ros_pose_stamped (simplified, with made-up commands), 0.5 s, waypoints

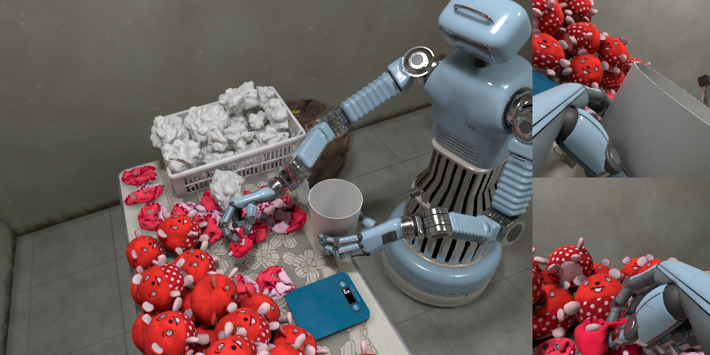R 864 -131 793, 47 57 -67, 82 -56 10, 3, tips 16 75 126, 25 93 127, 6 95 127, -9 64 59, -22 62 51. L 621 17 797, 6 -95 -31, -100 -7 1, 108, tips 16 -21 126, 25 -157 126, 7 -158 125, -11 -155 123, -28 -156 103. Camera 1120 524 1711, -34 -61 -71, -82 56 -9
right_pose: {position: {x: 0.8635, y: -0.1310, z: 0.7929}, orientation: {x: -0.799, y: -0.446, z: -0.376, w: 0.147}}
right_gripper: {position: 0.0029}
right_thumb: {thumb_x: 0.0161, thumb_y: 0.0747, thumb_z: 0.1264}
right_index: {index_x: 0.0253, index_y: 0.0931, index_z: 0.1269}
right_middle: {middle_x: 0.0061, middle_y: 0.0950, middle_z: 0.1272}
right_ring: {ring_x: -0.0094, ring_y: 0.0636, ring_z: 0.0590}
right_little: {little_x: -0.0220, little_y: 0.0625, little_z: 0.0514}
left_pose: {position: {x: 0.6210, y: 0.0172, z: 0.7968}, orientation: {x: 0.593, y: -0.552, z: 0.425, w: 0.403}}
left_gripper: {position: 0.1080}
left_thumb: {thumb_x: 0.0161, thumb_y: -0.0213, thumb_z: 0.1258}
left_index: {index_x: 0.0246, index_y: -0.1573, index_z: 0.1255}
left_middle: {middle_x: 0.0066, middle_y: -0.1585, middle_z: 0.1249}
left_ring: {ring_x: -0.0114, ring_y: -0.1553, ring_z: 0.1227}
left_little: {little_x: -0.0284, little_y: -0.1556, little_z: 0.1030}

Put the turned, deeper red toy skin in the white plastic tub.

right_pose: {position: {x: 0.8017, y: -0.1014, z: 0.8786}, orientation: {x: -0.788, y: -0.522, z: -0.290, w: 0.150}}
right_gripper: {position: 0.0000}
right_thumb: {thumb_x: 0.0171, thumb_y: 0.0816, thumb_z: 0.1234}
right_index: {index_x: 0.0243, index_y: 0.0893, index_z: 0.1260}
right_middle: {middle_x: 0.0060, middle_y: 0.0913, middle_z: 0.1262}
right_ring: {ring_x: -0.0105, ring_y: 0.0645, ring_z: 0.0573}
right_little: {little_x: -0.0213, little_y: 0.0623, little_z: 0.0509}
left_pose: {position: {x: 0.6208, y: 0.0171, z: 0.7966}, orientation: {x: 0.593, y: -0.552, z: 0.425, w: 0.403}}
left_gripper: {position: 0.1002}
left_thumb: {thumb_x: 0.0161, thumb_y: -0.0284, thumb_z: 0.1278}
left_index: {index_x: 0.0246, index_y: -0.1515, index_z: 0.1287}
left_middle: {middle_x: 0.0066, middle_y: -0.1547, middle_z: 0.1270}
left_ring: {ring_x: -0.0114, ring_y: -0.1522, ring_z: 0.1227}
left_little: {little_x: -0.0273, little_y: -0.1541, little_z: 0.1046}
